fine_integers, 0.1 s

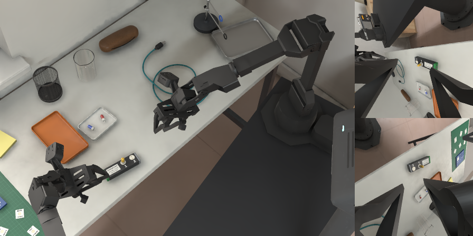R 341 -111 159, 35 42 -83, 29 80 53, 36. L 385 118 152, -25 -73 -64, 53 45 -72, 58. Camera -145 539 1461, 30 -46 -84, -82 -57 2
34071,-11133,15928,5552,27166,7352,3600,38547,11754,15204,9586,26686,-13312,5800

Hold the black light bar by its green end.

35103,-8922,14363,3489,26718,6047,3600,39814,10539,13188,12991,24408,-12466,5800
